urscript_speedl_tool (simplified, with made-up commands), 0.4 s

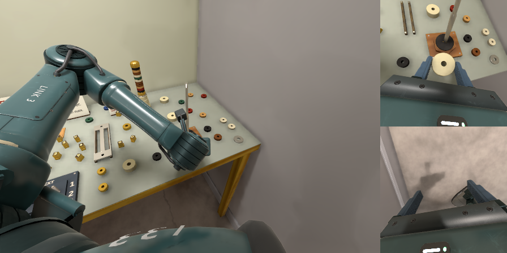R 324 955 -276, -3 98 -19, -83 -13 -54, 110. L -5 387 340, -2 71 71, 100 0 3, 54. Base. Head 21 42. Camera 1274, 0 67 74, 100 0 0

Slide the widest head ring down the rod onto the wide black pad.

right: speedl(in_tool([0.000, 0.000, 0.000, 0.00, 0.00, 0.00]), a=5)
right: rq_move(0)
left: speedl(in_tool([0.178, 0.056, -0.124, -0.07, -0.01, 0.07]), a=5)
left: rq_move(151)
set_base([0.000, 0.000, 0.000])
set_head([0.00, 0.00])
